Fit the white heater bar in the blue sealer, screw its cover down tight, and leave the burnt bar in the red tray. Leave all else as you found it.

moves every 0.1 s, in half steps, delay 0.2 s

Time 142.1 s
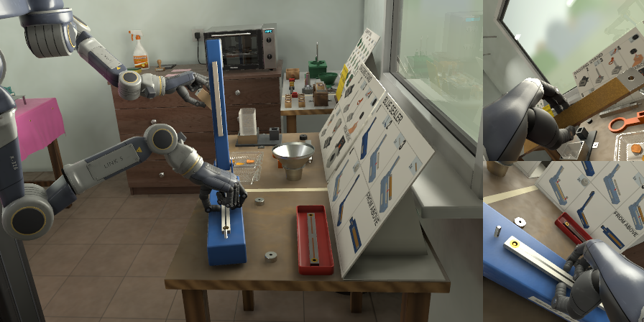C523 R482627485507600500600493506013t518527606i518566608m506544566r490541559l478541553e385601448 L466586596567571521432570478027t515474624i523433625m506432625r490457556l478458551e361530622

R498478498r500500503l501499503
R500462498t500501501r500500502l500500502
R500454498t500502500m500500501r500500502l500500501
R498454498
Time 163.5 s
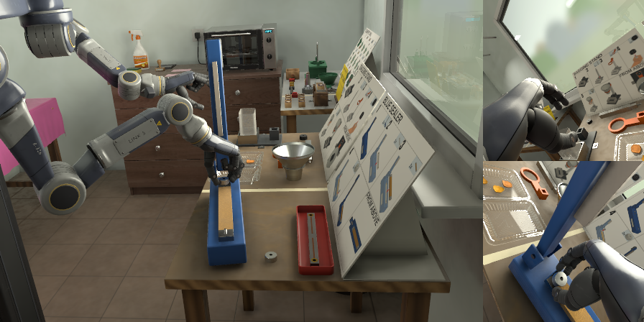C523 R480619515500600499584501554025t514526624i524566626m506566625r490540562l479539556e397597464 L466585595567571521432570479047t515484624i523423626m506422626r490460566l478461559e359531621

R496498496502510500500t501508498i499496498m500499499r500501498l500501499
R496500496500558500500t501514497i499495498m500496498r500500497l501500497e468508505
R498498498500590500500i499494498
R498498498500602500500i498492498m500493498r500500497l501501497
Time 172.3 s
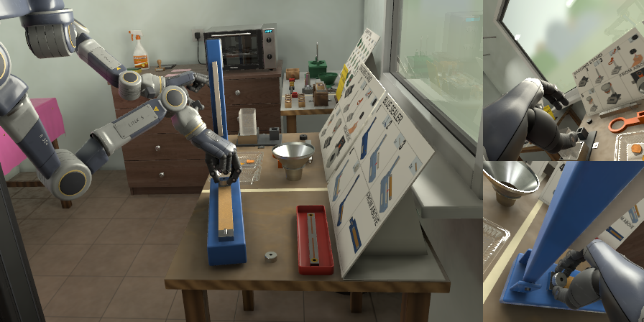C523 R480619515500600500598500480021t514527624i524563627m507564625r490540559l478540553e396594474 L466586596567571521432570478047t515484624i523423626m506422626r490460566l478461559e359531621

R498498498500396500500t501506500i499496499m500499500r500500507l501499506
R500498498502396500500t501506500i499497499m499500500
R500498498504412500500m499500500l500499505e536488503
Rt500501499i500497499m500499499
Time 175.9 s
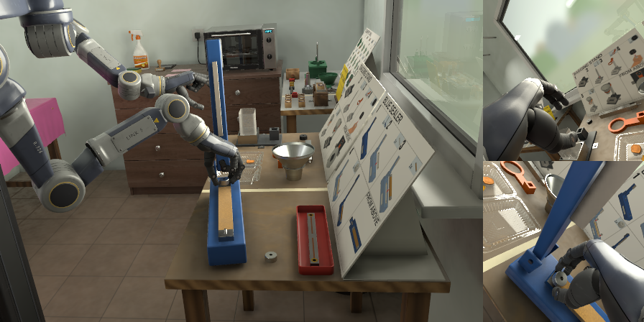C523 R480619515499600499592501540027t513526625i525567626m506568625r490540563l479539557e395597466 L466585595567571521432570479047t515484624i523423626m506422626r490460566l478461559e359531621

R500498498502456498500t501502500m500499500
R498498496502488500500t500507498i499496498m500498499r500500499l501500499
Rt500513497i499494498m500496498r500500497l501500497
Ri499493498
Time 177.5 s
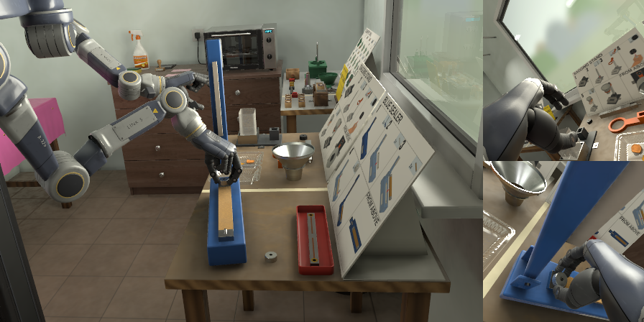C523 R480619516500600501597500476018t513529624i524562626m506563625r490541557l479541552e395593475 L466586596567571521432570478047t515484624i523423626m506422626r490460566l478461559e359531621

R498500496500404500500t500497500i500504500m500504500
R498498496500394500500
R498498500502396500500t502506500i499498499m500496500r500500508l501499507
R498498502502396500500m500496500
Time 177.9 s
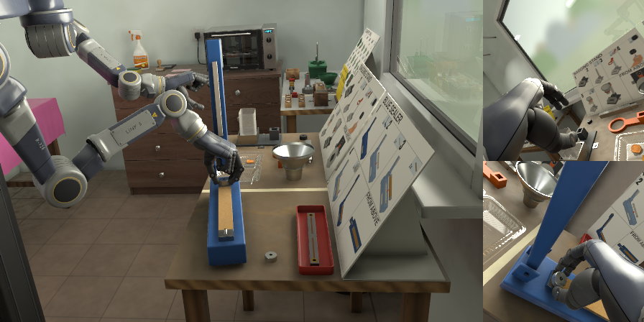C523 R480619515499600499599501513024t513527624i525565626m506566625r490540558l478540553e395596469 L466585595567571521432570479047t515484624i523423626m506422626r490460566l478461559e359531621

R498498500502404500500i499498500m500496500e538488502
R500496498504446498500t500502500i500498500m500500499
R500496498504498498500t499507498i499496499m500498499r500500499l500500499
R498498498502552500500t499512496i499494498m500496498r500500497l500500497
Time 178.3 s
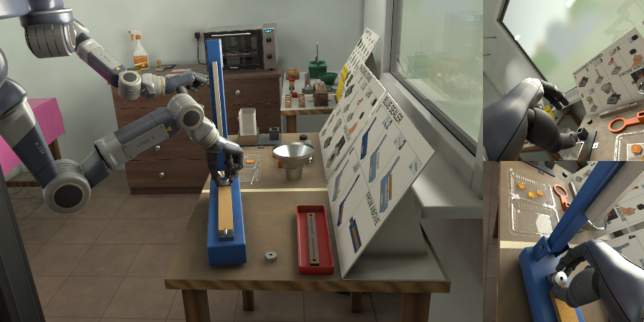C523 R480619515499600499562501578020t516529625i524565625m506564625r490540566l479539560e401596465 L467586595567571521432570479047t515484624i523423626m506422626r490460566l478461559e359531621

R498498498500588500500t499514495m500495498l501500497
R500498498500600500500t500512497r500500497
R500498498500602500500t501512496r500500497l501501497
R500498498500606500500
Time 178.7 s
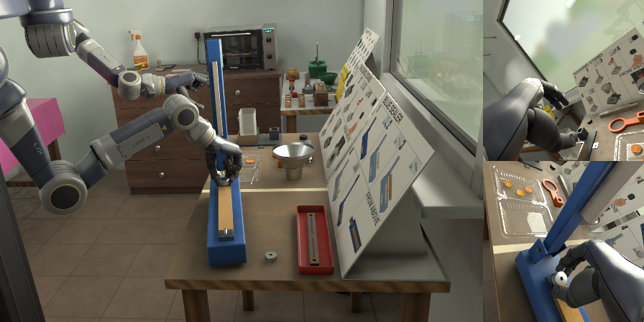C523 R480619515500600500583501556019t514530624i524564625m507564625r490540564l479539558e396597465 L466586595567571521432570478047t515484624i523423626m506422626r490460566l478461559e359531621

R500498498500604498500t502510497l500500498
R500496498500564498500t501504499i500498499m500498499r500500501l500499501
R500496498500512498500t500499500i500501500m500501500l500500502
R500496496500458500500t500498500i500502500m500502500l500500502e492510483
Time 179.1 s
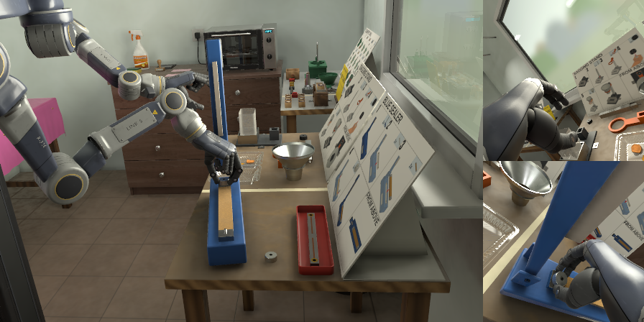C523 R480620515500600500598500481019t514530624i524563625m507564624r491540561l479540555e395594474 L466586596567571521432570478047t515484624i523423626m506422626r490460566l478461559e359531621

R500498496500414502500t500498500i500504500m500504500
R498500496500398500500
R498500498500396500500t501501500i500499500m500500501r499500504l500500503
R498498498500396500500i500497500m500497501
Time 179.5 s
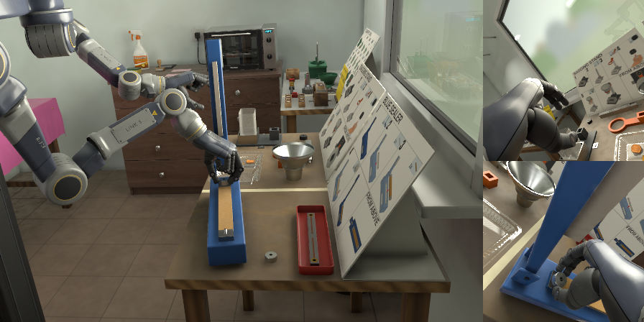C523 R480619515500600500600500496023t514527624i524565625m507565624r491540562l479539557e394595470 L466586595567571521432570478047t515484624i523423626m506422626r490460566l478461559e359531621

R498498498502396500500
R498498498504428500500m500495500
R500498498504478500500i500501500m500495500
R498500498500530500500m500495500
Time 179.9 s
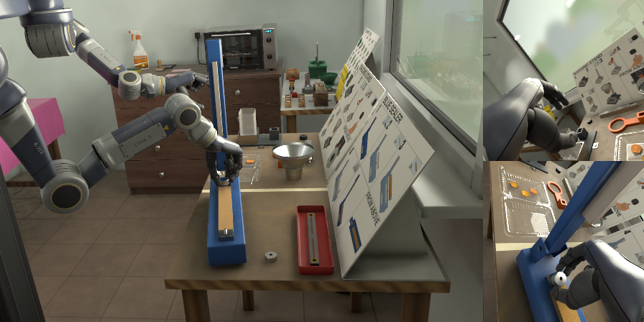C523 R480619515500600499566501575022t514528624i524565625m507565625r490540566l479539559e400596465 L466586595567571521432570479047t515484624i523423626m506422626r490460566l478461559e359531621

R496500498500576502500t500504499i500499500m500499499
R496500498500598500500t501509498i499496499m499498498r500501498l500500498e463504513
R498500498500602500500t501512497i499495499m499495497r500500497l501500497
R498498498500604500500t502512497i499495499m499493497
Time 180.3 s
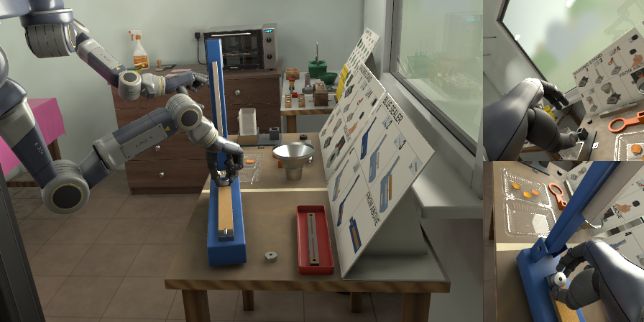C523 R480619515500600500578500563022t514527624i524565625m507563626r490540566l479539560e398597465 L466586595567571521432570478047t515484624i523423626m506422626r490460566l478461559e359531621

R498498498500608500500r500500497l501501497
R500498500498584498500t502506499i500497499m500497499r500500499l500500499
R500498500498534498500t500501500i500500499m500501500r500500501l500500501
R500498498500480500500t500498500i500502500m500502500
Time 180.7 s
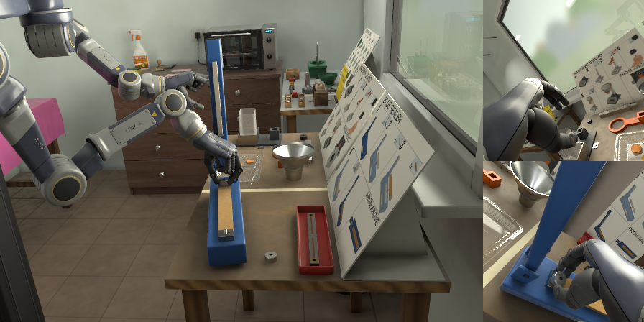C523 R480619515499600501599501488019t514529624i524564625m506562625r490540563l479539557e395594473 L466586595567571521432570479047t515484624i523423626m506422626r490460566l478461559e359531621

R500498498500430500500t501497500i500503500m500504500
R498498498500402500500
R498500498500396500500t500499500
R498500498502396500500t501505500i500497500m501496500r500500502l500500502
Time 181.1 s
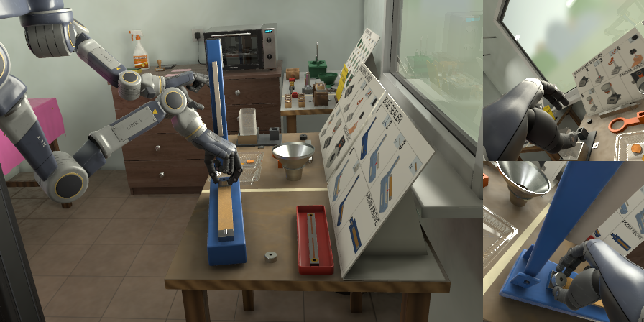C523 R480619515500600500600500498023t514527624i524565625m506564625r490540564l479539557e394595471 L466586596567571521432570478047t515484624i523423626m506422626r490460566l478461559e359531621

R498498498502396500500
R500498498502410500500t501505500e541488504
R500498498502448500500t500501500i500501501m500499500
Rt500506499i499499500m500498499
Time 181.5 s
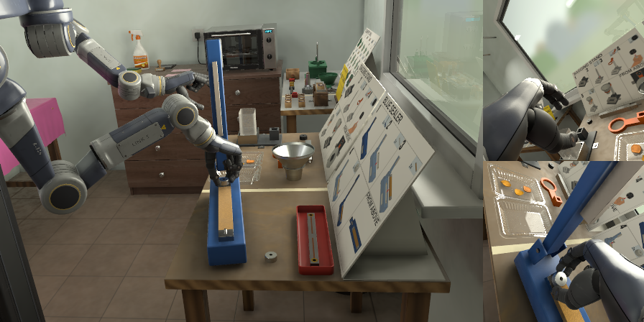C523 R480619515500600499572500570021t515528624i524565625m506564625r490540565l479539559e398596465 L466586595567571521432570479047t515484624i523423626m506422626r490460566l478461559e359531621

R496498498t500511497i499497499m499496498r500500497l500500497
Rt501513496i499495498m499495498l501500497
R498498500500502500500t501511497r500500497
R498498500500510500500t501512497i500494499m500494498r500500497l501501498
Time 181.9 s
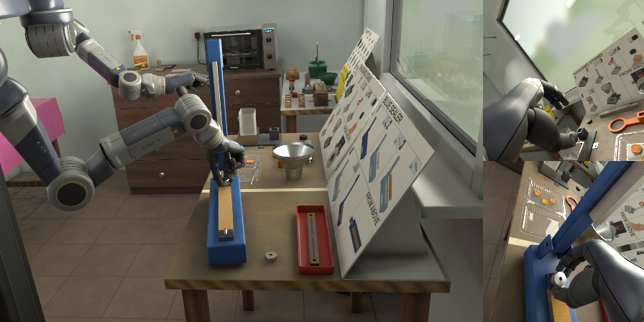C523 R481619515500600500554500584021t515528625i524565625m507563625r490540566l478539559e402595466 L467586595567571521432570478047t515484624i523423626m506422626r490460566l478461559e359531621

R496498500500526500500t501513497l501501498
R496498500500562500500r500500497l500500498
R496498500500592500500t503513497m500494498r500501497l500500498
R498498500500602500500l500500498
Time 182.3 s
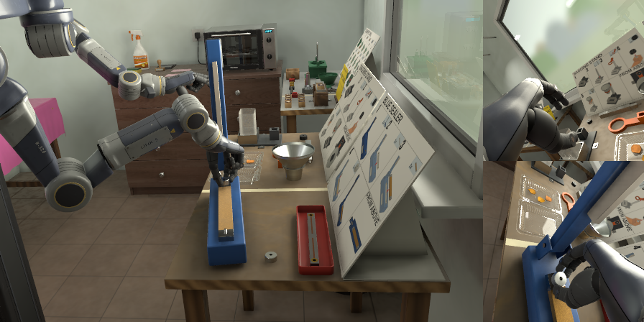C523 R480619515500600500559500581019t514530624i524564625m506562625r490540562l479540556e400596465 L467586595567571521432570479047t515484624i523423626m506422626r490460566l478461559e359531621

R498498500500604500500
R498498500500606498500t505513496r500501498l500501498
R498498500500600498500t503510497i499496499m500495498e504474560
R498498500500556498500t501503499i500499499m500498499r500500499l501500500
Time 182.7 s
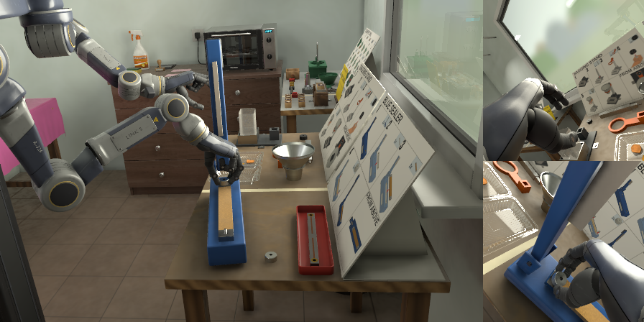C523 R480619515499600500596501526018t513530624i524564625m506563625r490541559l479540553e395596469 L466585595567571521432570479047t515484624i523423626m506422626r490460566l478461559e359531621

R500498500498500498500t499499500i500501500m500501500r500499501l500499501
R500498498500448500500t500498500i500502500m500502500
R498498498500410502500t500497500i500504500m500504500r500500501
R498498496500398500500t500497500m500503500
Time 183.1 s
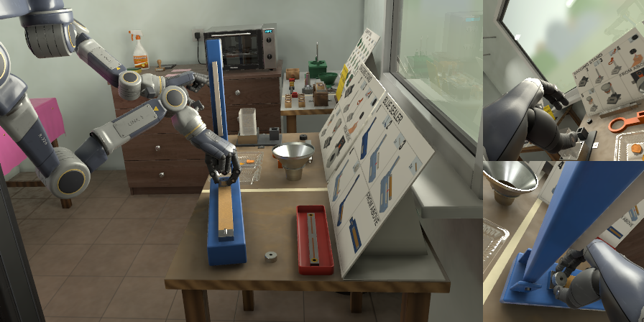C523 R480619515500600500596500474020t513529624i524564625m506563625r490541557l479541552e395593475 L466586596567571521432570478047t515484624i523423626m506422626r490460566l478461559e359531621

R498498496502396498500t503505500i499497500m500496500r500500508l501499507
R500498498502396500500
R500500498502400500500t502506500
R498498498502438500500t501500500i500495500m501501500
